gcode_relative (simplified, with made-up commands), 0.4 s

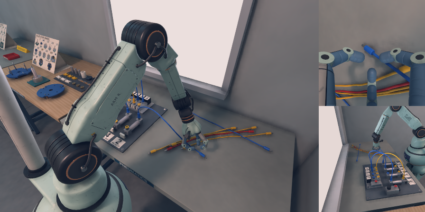R 415 -220 41, -10 -50 -86, 17 85 -51, 30, tips 0 -23 132, 20 12 132, -20 12 132. Base. Camera -120 -369 693, 65 46 -60, 57 -82 -1

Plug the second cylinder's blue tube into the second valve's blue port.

G91 G1 X-2.0 Y-1.6 Z-3.9 A2.5 B-0.3 C10.6 S30.3
